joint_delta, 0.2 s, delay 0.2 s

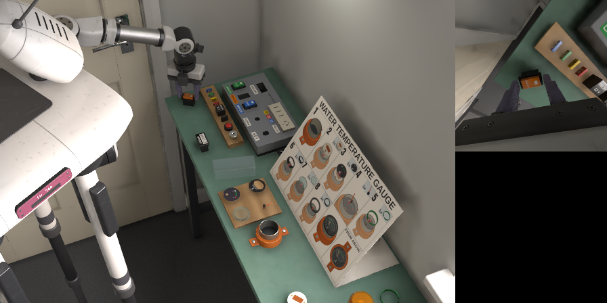R joints -65 107 107 107 77 69 -61, 708 124 44, -1 0 -100, 41 -91 0, 47. Torso joints 612. Base. Camera -347 -982 1514, 49 44 -76, 64 -77 -3

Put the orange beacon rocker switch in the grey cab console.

R500500500500500500502460 B500500500
